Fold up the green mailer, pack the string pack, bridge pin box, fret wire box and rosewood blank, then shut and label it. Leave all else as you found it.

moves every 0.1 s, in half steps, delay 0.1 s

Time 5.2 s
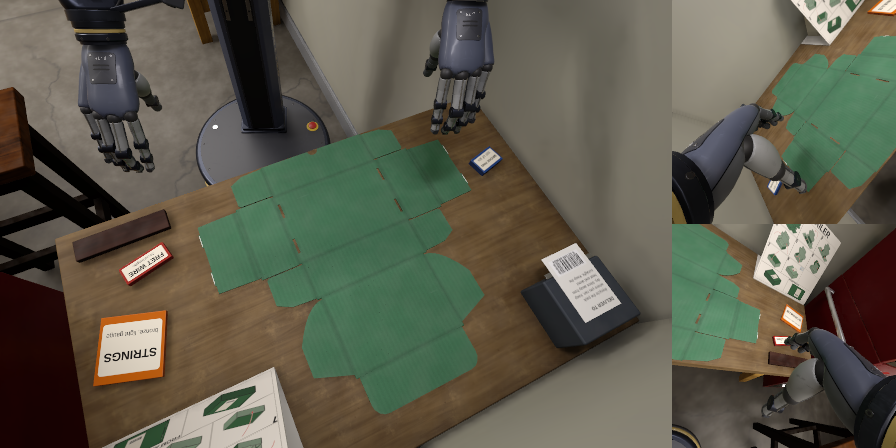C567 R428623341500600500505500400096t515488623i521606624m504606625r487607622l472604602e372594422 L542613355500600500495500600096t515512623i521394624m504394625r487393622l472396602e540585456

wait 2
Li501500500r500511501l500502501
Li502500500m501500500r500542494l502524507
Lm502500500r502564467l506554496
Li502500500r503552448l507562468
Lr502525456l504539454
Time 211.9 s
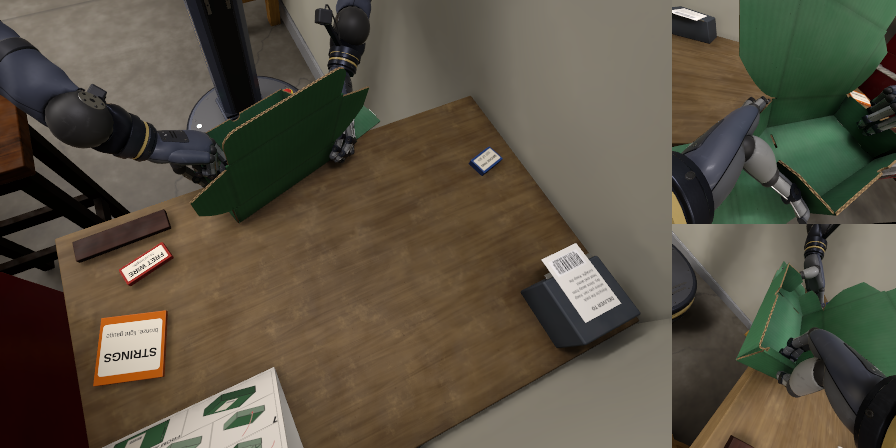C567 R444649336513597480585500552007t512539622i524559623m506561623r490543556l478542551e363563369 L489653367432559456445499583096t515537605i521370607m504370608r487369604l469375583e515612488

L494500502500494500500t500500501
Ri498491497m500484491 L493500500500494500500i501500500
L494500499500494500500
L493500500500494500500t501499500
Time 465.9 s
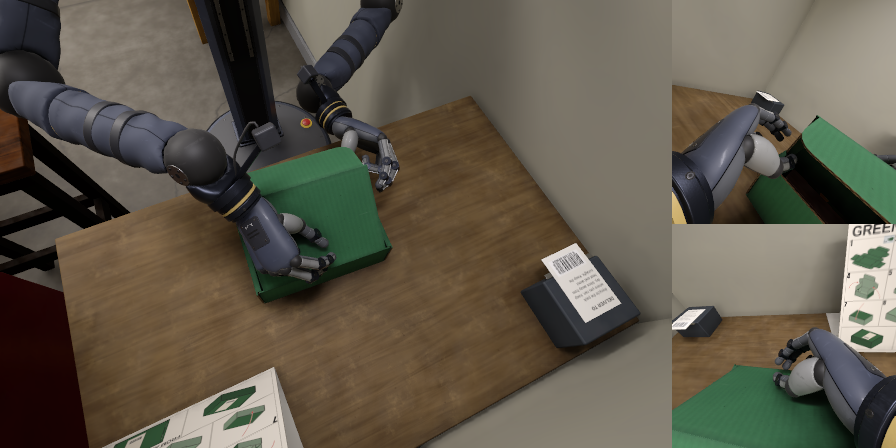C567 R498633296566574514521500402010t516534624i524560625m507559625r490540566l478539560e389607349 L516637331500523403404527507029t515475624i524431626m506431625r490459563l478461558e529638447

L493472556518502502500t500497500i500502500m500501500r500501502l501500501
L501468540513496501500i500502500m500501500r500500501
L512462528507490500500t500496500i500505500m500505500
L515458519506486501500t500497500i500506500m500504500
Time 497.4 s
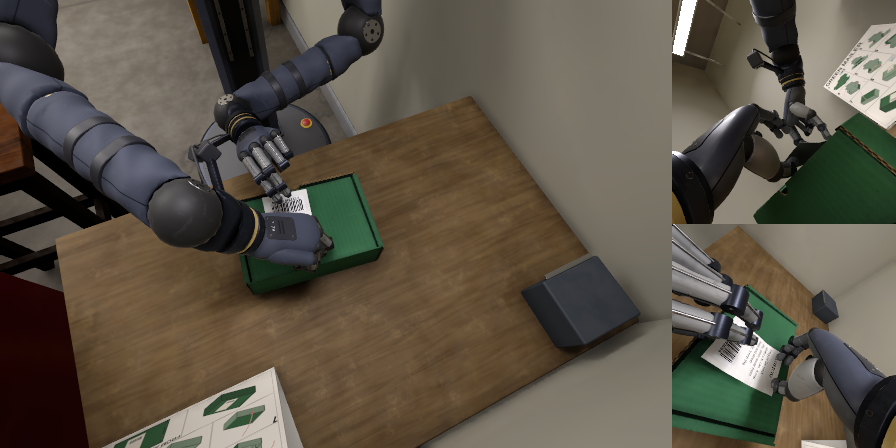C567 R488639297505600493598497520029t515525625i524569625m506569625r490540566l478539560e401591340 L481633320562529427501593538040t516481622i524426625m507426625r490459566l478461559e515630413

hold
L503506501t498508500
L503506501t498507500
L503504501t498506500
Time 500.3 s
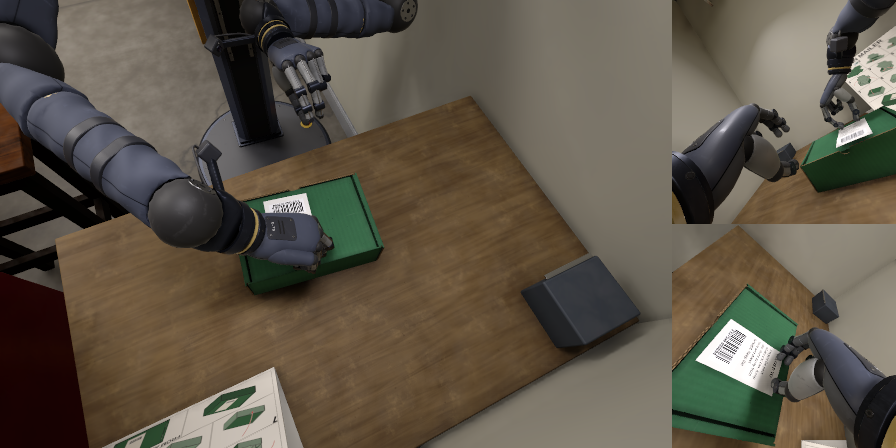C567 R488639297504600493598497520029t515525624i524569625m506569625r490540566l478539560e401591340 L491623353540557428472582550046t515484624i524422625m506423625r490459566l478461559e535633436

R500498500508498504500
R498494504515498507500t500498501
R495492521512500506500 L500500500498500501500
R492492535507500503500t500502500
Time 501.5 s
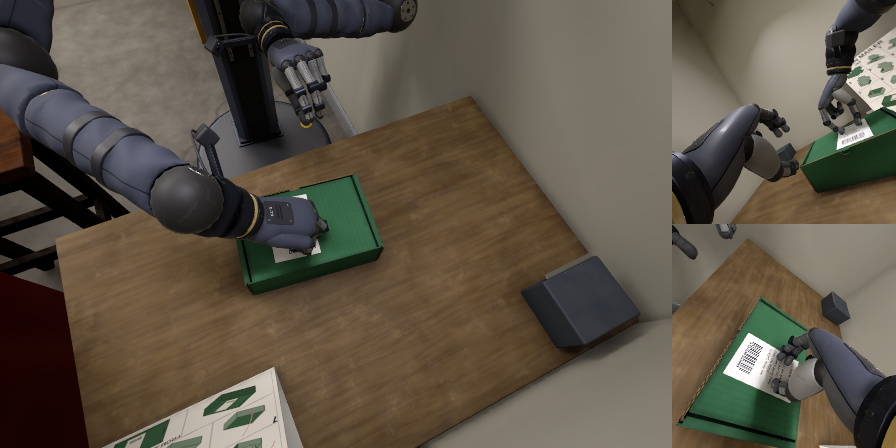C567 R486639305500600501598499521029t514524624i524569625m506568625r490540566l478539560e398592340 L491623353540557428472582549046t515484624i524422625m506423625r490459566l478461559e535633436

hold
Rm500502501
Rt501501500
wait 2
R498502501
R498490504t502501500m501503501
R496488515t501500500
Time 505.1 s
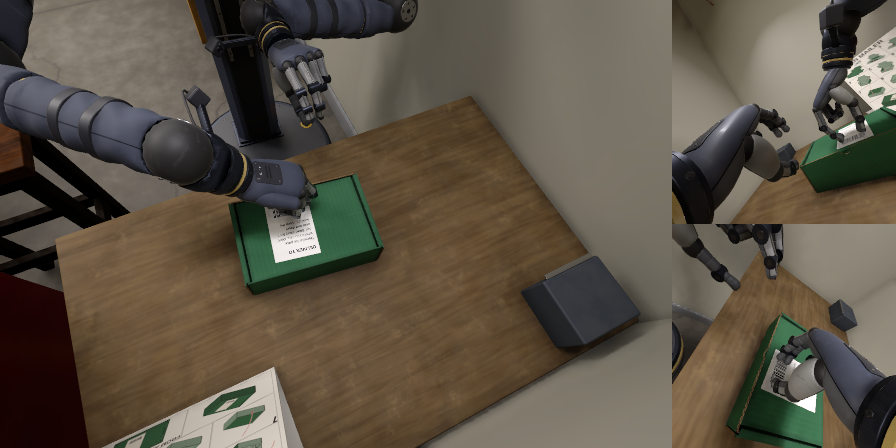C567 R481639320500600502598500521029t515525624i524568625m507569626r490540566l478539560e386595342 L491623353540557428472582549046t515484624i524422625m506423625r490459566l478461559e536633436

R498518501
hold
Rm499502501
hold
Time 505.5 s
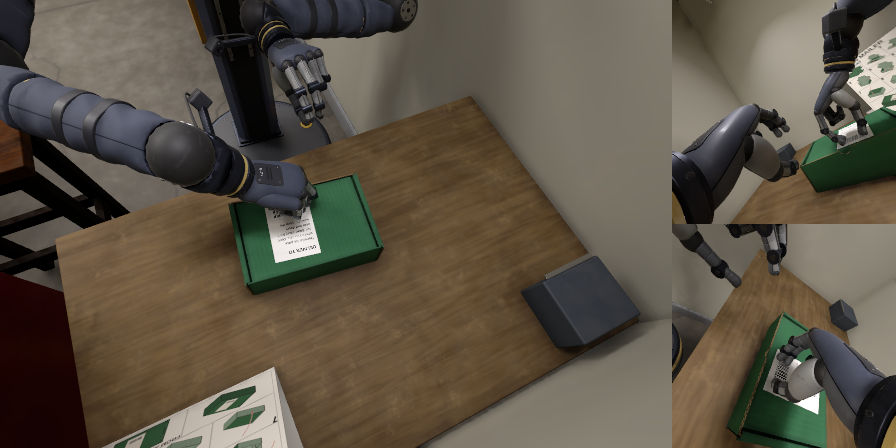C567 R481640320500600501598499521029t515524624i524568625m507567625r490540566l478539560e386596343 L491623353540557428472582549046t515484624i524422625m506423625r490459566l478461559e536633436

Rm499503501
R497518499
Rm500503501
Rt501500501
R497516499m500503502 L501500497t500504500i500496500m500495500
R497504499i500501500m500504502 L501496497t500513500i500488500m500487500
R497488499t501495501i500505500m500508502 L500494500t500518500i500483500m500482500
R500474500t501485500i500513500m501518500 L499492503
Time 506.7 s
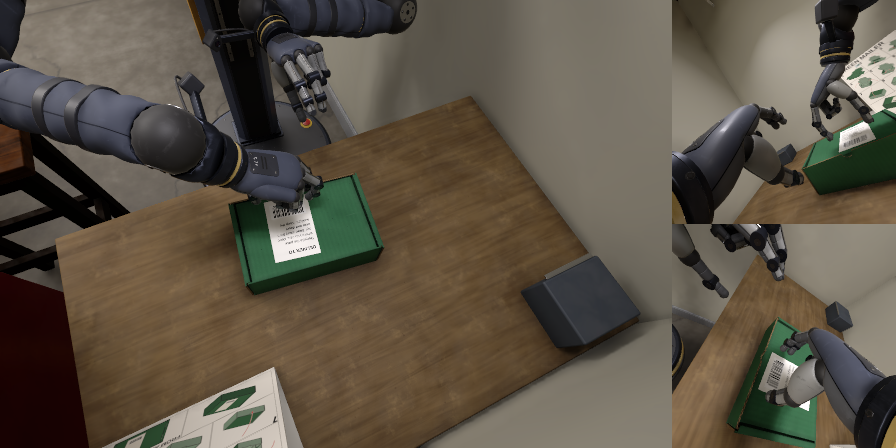C567 R480632320500600502598499519076t515502625i524592626m506594626r490540566l478539560e384592341 L490621354540557428472582550083t515502624i524404626m506404625r490459566l478461559e535633436

R463464506503516491500 L499492503
R452466509504524488500 L497490502
R442466511505528487500 L497490502
R431466513506532484500 L499492503
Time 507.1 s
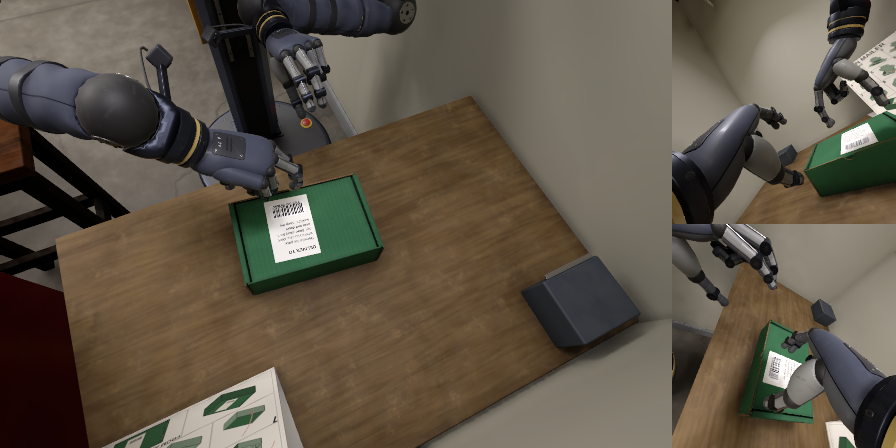C567 R472624322508600503600491505084t515497624i524596625m507596626r490540566l478539560e373591343 L490619354540557428472582550083t515502624i524404626m506404625r490459566l478461559e535633435

R424468516506536481500 L499492503
R415468517507542478500 L498490504
R407466520507546475500 L498490504
R398466522509548474500 L498492504
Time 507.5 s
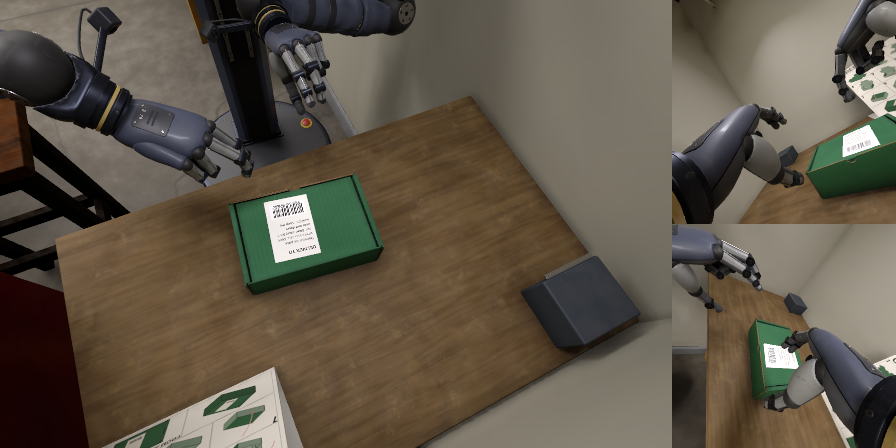C567 R455617325524597503594477475084t515497624i524596625m507596626r490540566l478539560e350588354 L490617355540557428472582550083t515502624i524404626m506404625r490459566l478461559e534633435

R401470522509546474500 L499492503
R440482515506528484500
R482494505
hold
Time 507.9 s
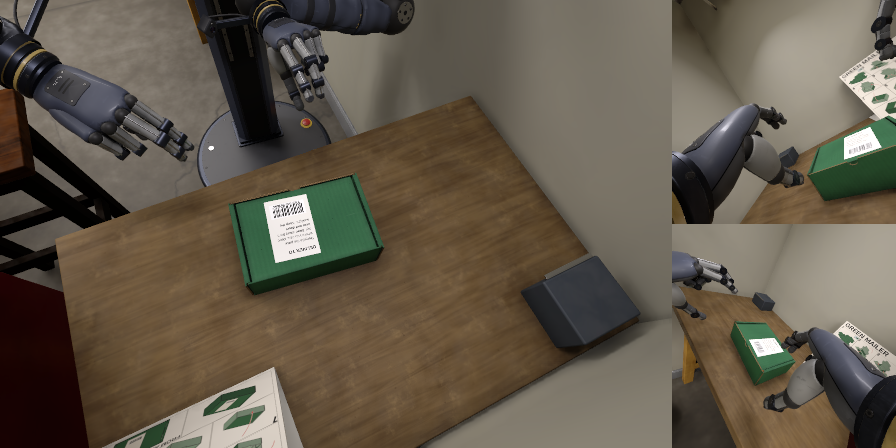C567 R438611329539592499580465451084t515497624i524596625m507596626r490540566l478539560e327576372 L489616355540557428472582549083t515502624i524404626m506404625r490459566l478461559e534634435

hold
L498500501
hold
R499500503 L498498504
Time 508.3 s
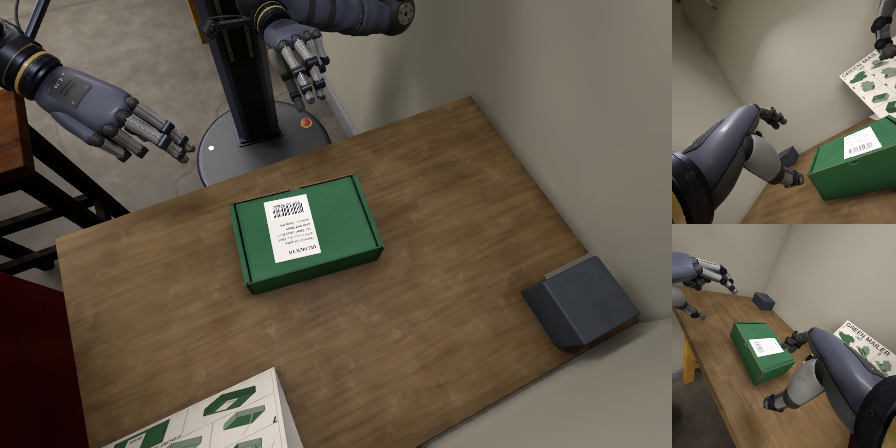C567 R439611329539592499580466451084t515497624i524596625m507596626r490540566l478539560e327576372 L490616355540557428472582550083t515502624i524404626m506404625r490459566l478461559e534634435

L498498504
R498500501 L498498504
R498500501
hold
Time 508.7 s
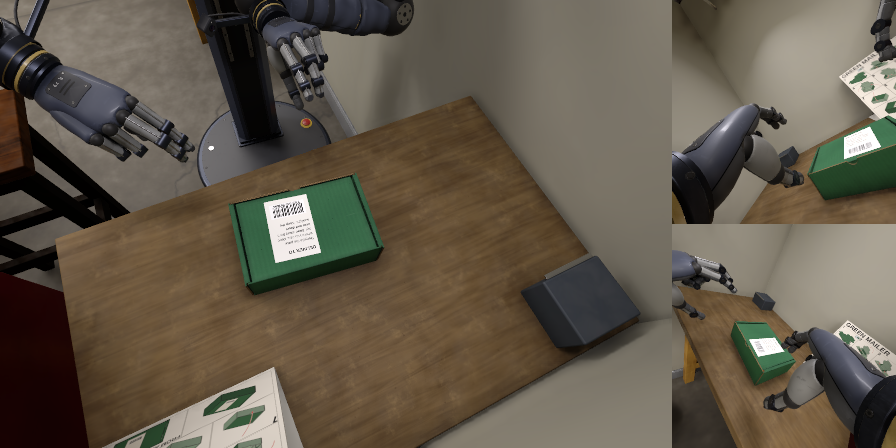C567 R439611329539592499580466451084t515497624i524596625m507596626r490540566l478539560e327576372 L489616356540557428472582550083t515502624i524404626m506404625r490459566l478461559e533634435

hold
L500500500
hold
hold
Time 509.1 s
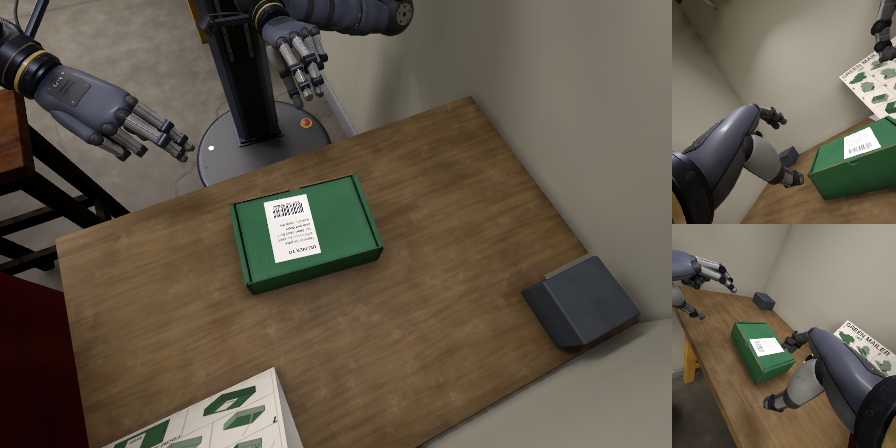C567 R439611329539592499580466451084t515497624i524596625m507596626r490540566l478539560e327576372 L489615356540557428472582550083t515502624i524404626m506404625r490459566l478461559e533634435

hold
hold
hold
hold
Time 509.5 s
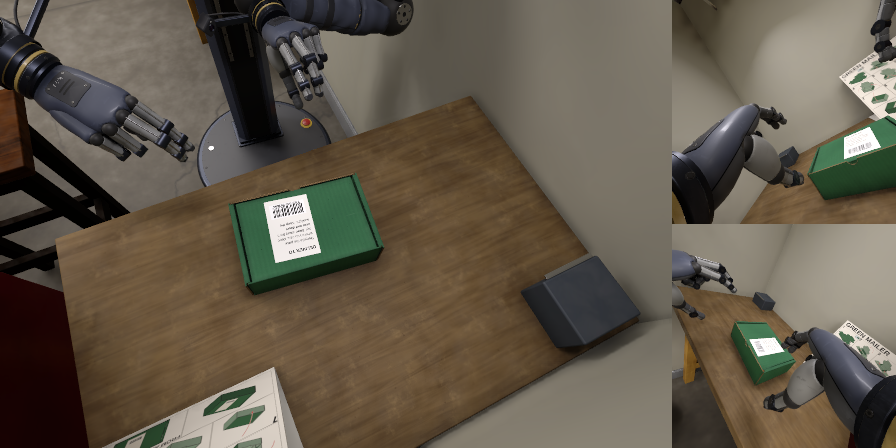C567 R439611329539592499580466451084t515497624i524596625m507596626r490540566l478539560e327576372 L489615356540557428472582550083t515502624i524404626m506404625r490459566l478461559e533634435

done
